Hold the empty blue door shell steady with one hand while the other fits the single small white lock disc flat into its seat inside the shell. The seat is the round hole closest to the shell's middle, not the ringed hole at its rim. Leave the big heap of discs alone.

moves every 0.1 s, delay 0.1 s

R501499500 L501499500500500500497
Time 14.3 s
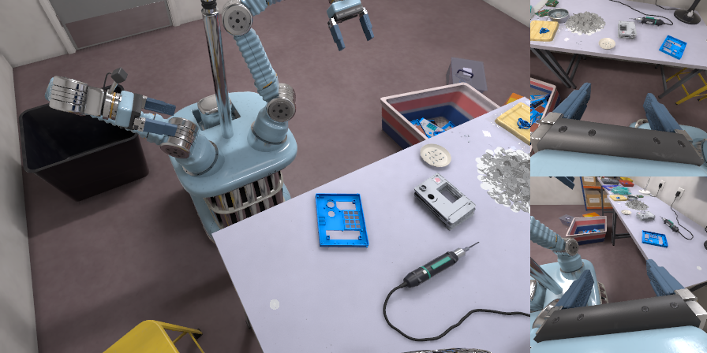C555 R442652399589544511524474406094e352672444 L571653483537561430410506458094e477644507

R503500496500501500500 L500500496
R507501490501504500490 L500501489500501500488
R515504478502508500500 L499504474500503501500
R524508465503513500493e512484498 L499508459500505501490
R530511456504516501500e516479495 L498510448500506501500e499500499
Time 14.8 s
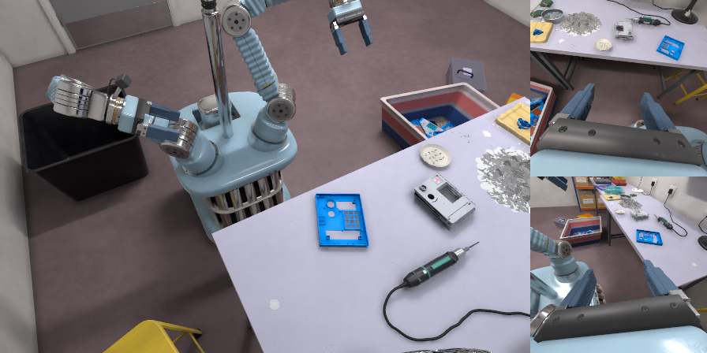C555 R446653393590544505517476404078e353670445 L571655475535561429408506460075e476644506

R531512453504517501493e519476494 L498510445499506501491e501499501
R530512454504518500500e521475494 L497510446499506501500
R530513453504518500493e524475493 L497511446499506501490
R530512454504518500500e527475490 L497510446499506501500
R530513453504518500492e530475488 L498511445499506501491
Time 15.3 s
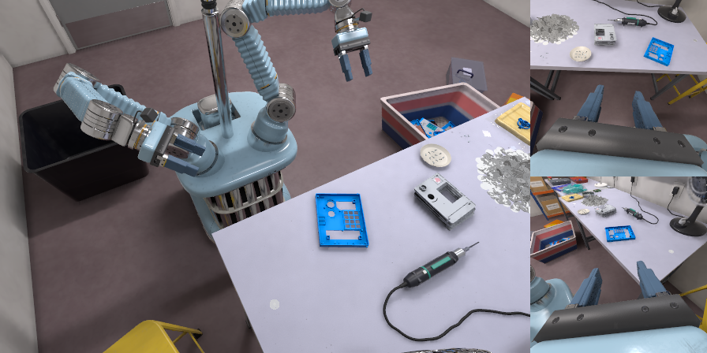C555 R460659371588545484491483402063e363658441 L569660450527562426405505469052e477643504

R529513454503518500500e532475487 L498512446499506501500
R529514453503518500493e536476485 L497512446499506500490
R528514454504518500500 L497512447499506500500
R528514455504518500496 L497513448499506501495
R528515456503518500500 L497513448499506501500
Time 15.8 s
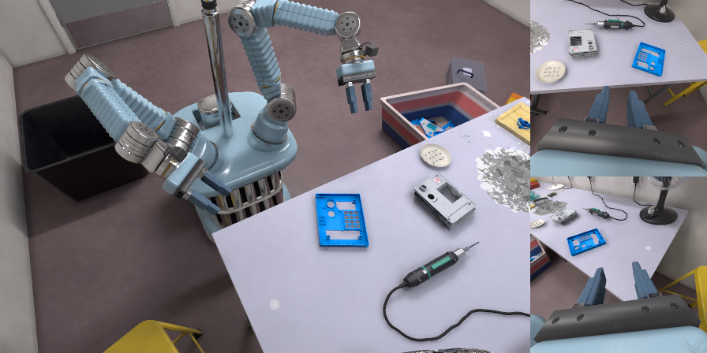C555 R476668345578549460459491409044e381646433 L568667419517562423402503480028e485639500

R527516456503518500500 L497514448499506501500
R527517456504518500500 L497515448499506501500
R527518456504518500500 L498516449499506501500
R526520457503517500500 L498517449499506500500e540493483
R525522457503517500500e557498477 L497520449499507500500e544495481
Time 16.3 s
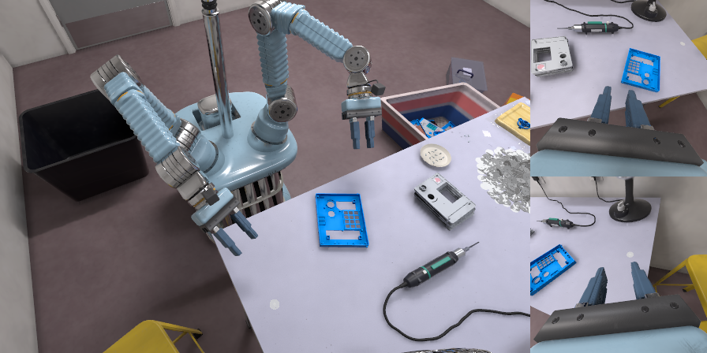C555 R490678322562553442434496425044e405639422 L567676392508562422400501491028e502634494

R523522461503517500500e562500483 L497521453499506501500
R520520468503515500500e561504489 L498520461499505501500
R514516475502512500500e550506492 L499515471498504500500
R509511484501508500500e535506495 L500510481
R505505493 L499504491499501500500
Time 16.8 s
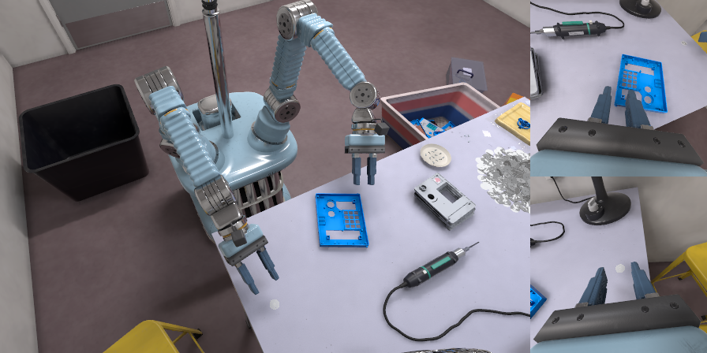C555 R500689305546557432417500444044e432639414 L566687372500562421400500500028e523634485

R502501498500502500500
hold
hold
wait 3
R499498501 L499497501
R498497501 L499497502
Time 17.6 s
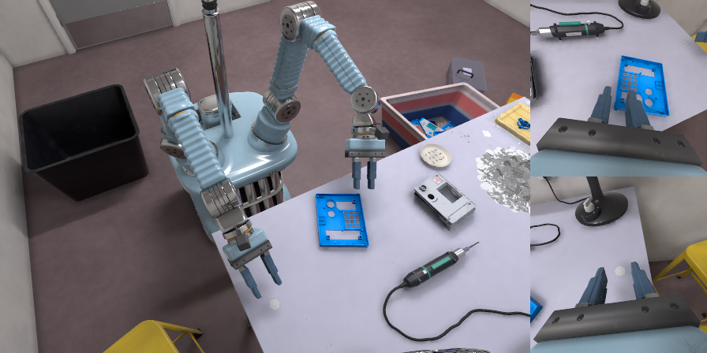C555 R501690304544557431416500446044e437640413 L566688370500561421400500501028e525634483

hold
hold
hold
R504504494 L500504493500500500493
R509510488e514507488 L500510485500500500487
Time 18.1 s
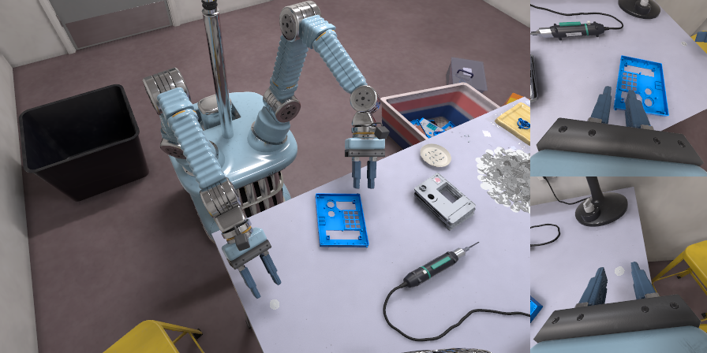C555 R501690303544557431416500446044e437640414 L566688370499561421400500501028e525634484

R511517485e518510485 L500516481
R510519487e516510486 L499518483
R506516491e511508489 L499515489499501500500
R503510495e507505493 L500510495
R501504500e504502497 L500503500
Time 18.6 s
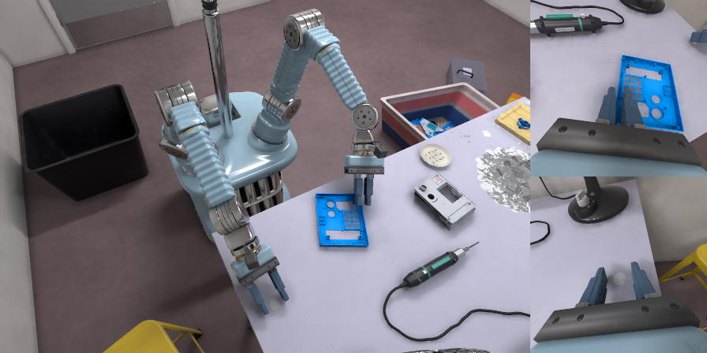C555 R505698297544557431416500446044e444644407 L566696362499561421400500501015e527636475

R500502501e503501499 L499500500
R500500501e502501499
Re501501499
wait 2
R500499501500500500495 L500499501500500500495
hold
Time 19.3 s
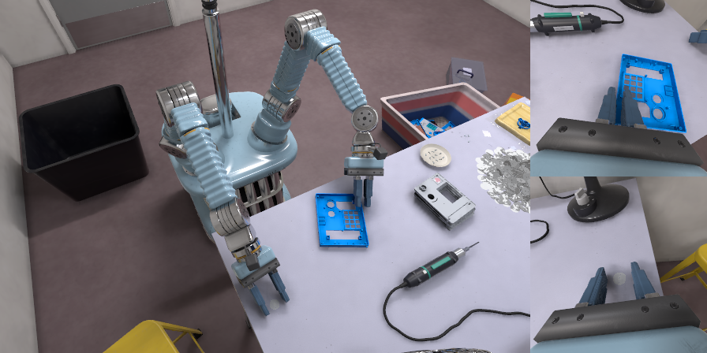C555 R506700297544557431416500446044e445645407 L566697362499561421400500502015e528636474

hold
R500499500500500500495 L499498501500500500497
hold
R499499500500500500495 L499498501500500500497
hold
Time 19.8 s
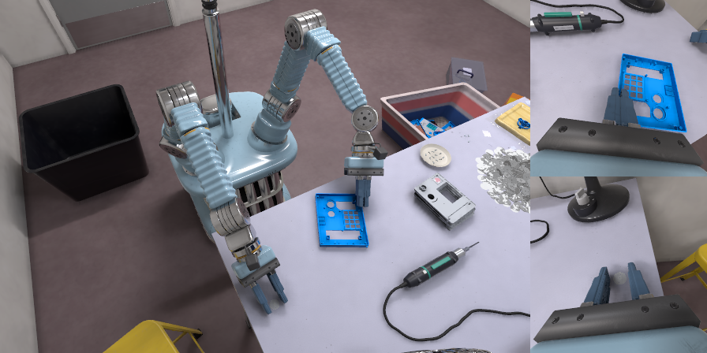C555 R506700297545557431416500446034e445645407 L566697362499561421400500502003e528636474

R499499500500500500495
hold
R500499500500500500495
hold
hold
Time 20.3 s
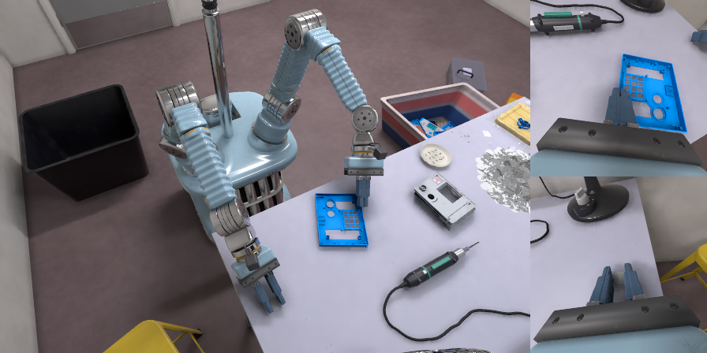C555 R506700297544557431416500446023e445645407 L566697362499561421400500501001e528636474

R500496502
R501490503500499500495
R507485513500497500500
R517484528500495500500 L500499501
R526486540500495500500e506491526
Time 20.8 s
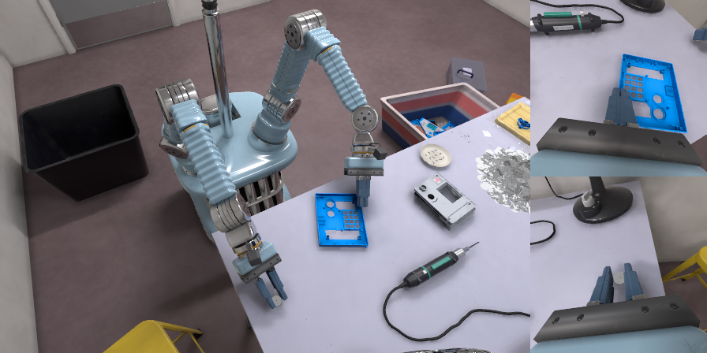C555 R507697299546557432417500444022e445644408 L566697362499561421400500502001e528636474

R530489544500494500500e509492528
R530493544500494500500e510494528
R529496544500494500500e509495527
R529497543500494500500
R530497544500494500500
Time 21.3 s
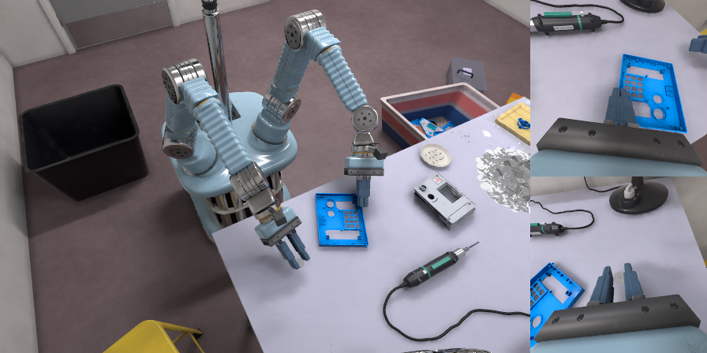C555 R522693322553557437424500435022e448640422 L566697362499561421400500502001e528636474

R529498544500494500500e511498526
R529500545500494500500e511499526
R529501544500495500500e512500525
R529502543500495500500e513502525
R526504540e513504524
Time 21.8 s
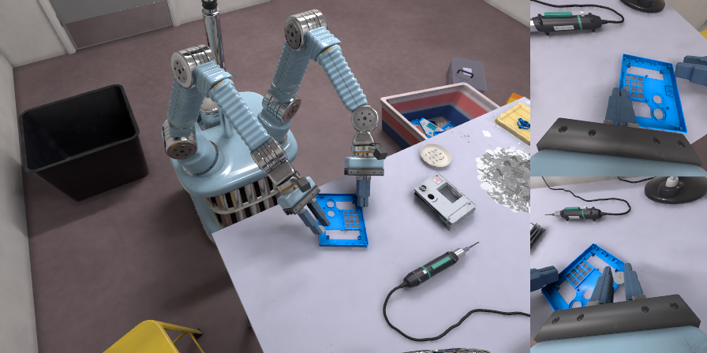C555 R538693345559556442430500428022e452638436 L566697362499561421400500502001e528636474

R521506532e513505522
R515506523e512505517 L499499500
R508506513e509503510
R503504506500499500500e505502504
Re502501500
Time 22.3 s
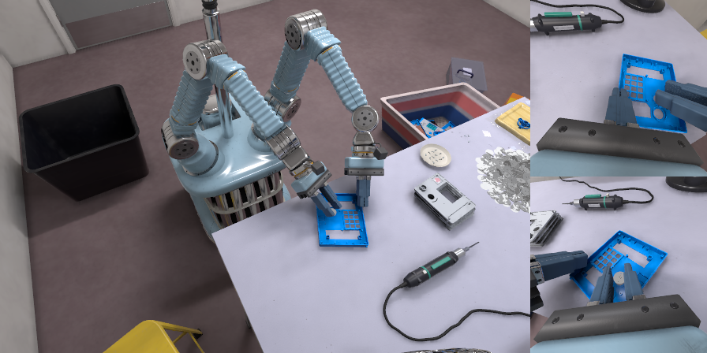C555 R546697357560557444432500427022e458640446 L566697362499561421400500502001e528636474

R499499501
hold
hold
hold
R499501500
R499503501
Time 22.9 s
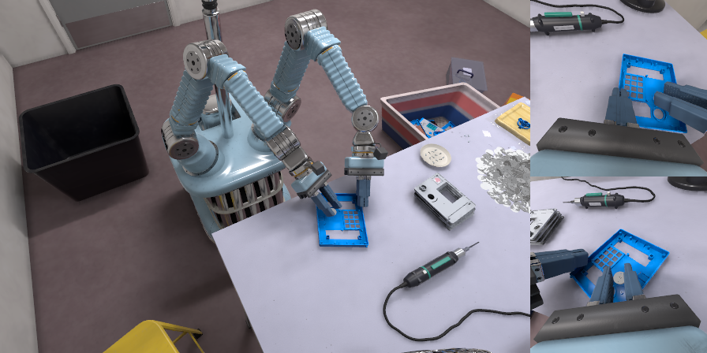C555 R546697358561557444432500426022e458641447 L566697362499561421400500502001e528636474

R498503501
hold
R499500500
hold
hold
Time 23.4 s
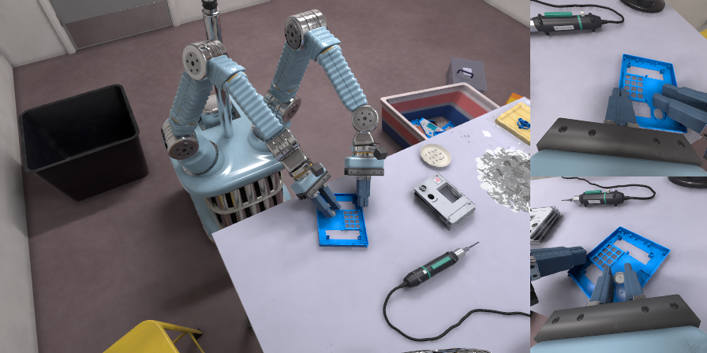C555 R546699358561557444432500426022e458640446 L566697362499561421400500502001e528636474

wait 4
R499499500500500500510
R499499500500500500506
hold
hold
R499498501
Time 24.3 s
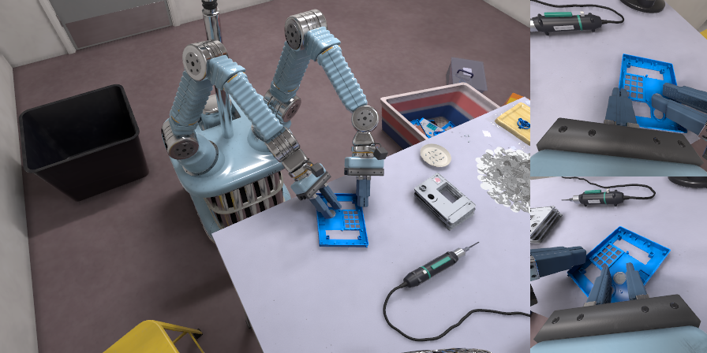C555 R546699357561557444432500426028e458640446 L566697362499561421400500502001e528636474

hold
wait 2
R499493501 L499499501500500500514
R498487501
R493477504
R488470508 L499497500
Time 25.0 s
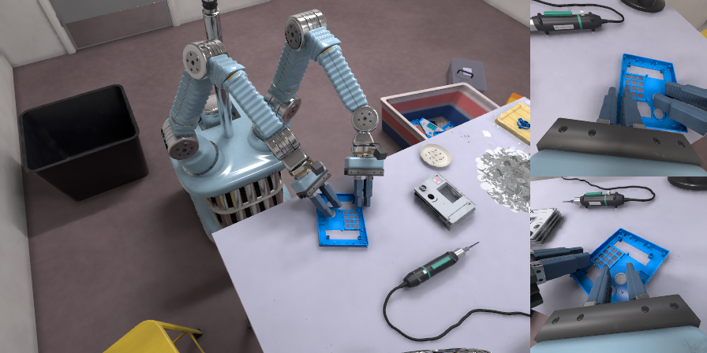C555 R546697358561557444432500426028e458640447 L566697362498561421400500502015e528636474

R482467512 L499491501
R478470514500501500532 L500484504
R475473515e482497523 L501472512
R474475516500500500500e482498524 L503463521
R472477517 L505460529
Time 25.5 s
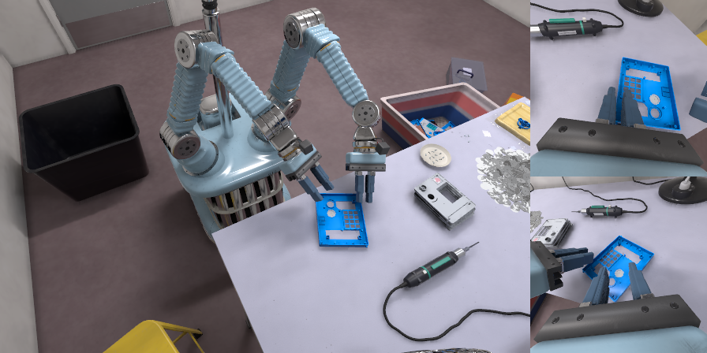C555 R538684363560557444432500427036e450639457 L566693363499561421400500502015e527635477

R473480517 L506465535500500500540
R478486513e488502520 L507470539501500500540
R485491509e497504515 L507473539501500500540
R493495504 L505480531500500500540
L503487521500500500540
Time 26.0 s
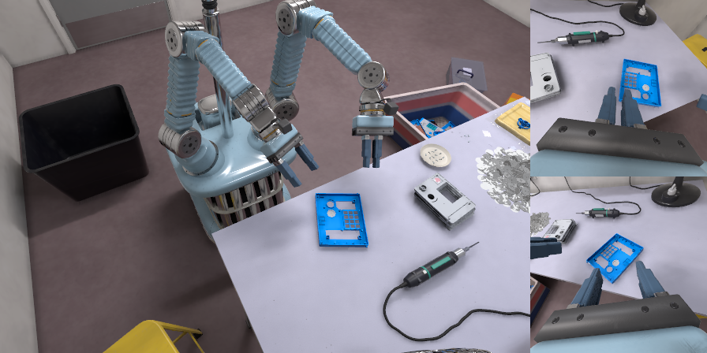C555 R526674371561557444432500426060e442639468 L570675381499561421400500501015e521634490

R499499500 L501494510500500500540
L500497503500500499539
hold
L499499501500500500500
hold
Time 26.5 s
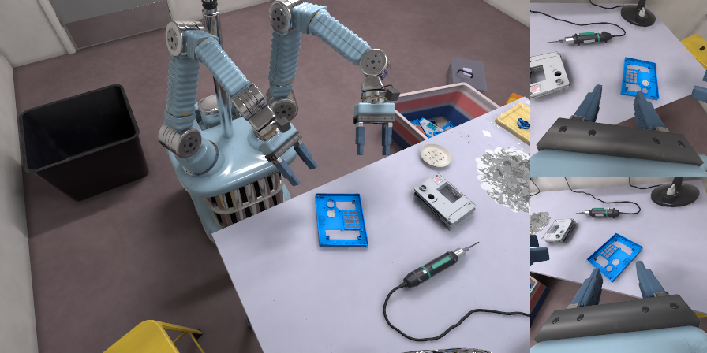C555 R525674371561557444432500426060e442639468 L571672387499561421400500501060e517634492

hold
L499498500
hold
hold
hold
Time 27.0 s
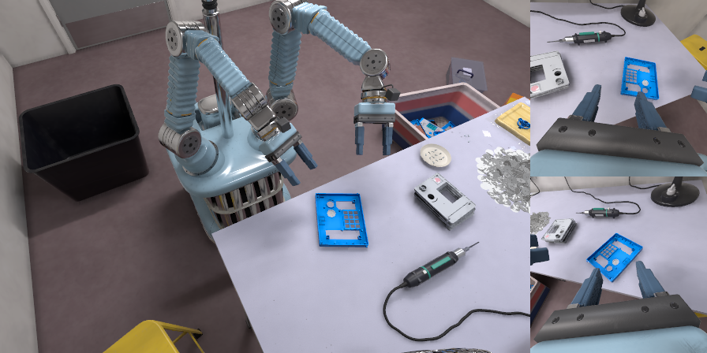C555 R525674371561557444432500426060e442639468 L571672387499561421400500501060e517634492

hold
hold
hold
hold
hold
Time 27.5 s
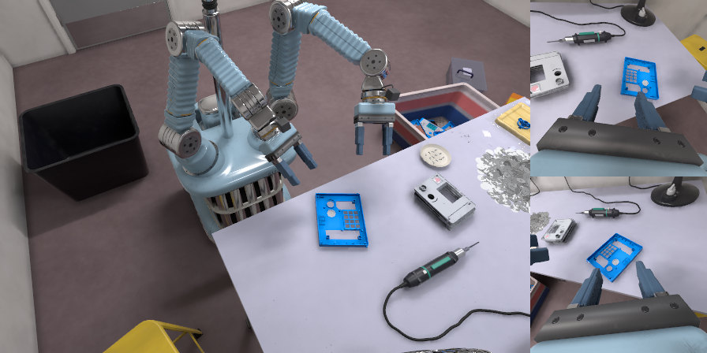C555 R525674371561557444432500426060e442639468 L571672387499561421400500501060e517634492

done
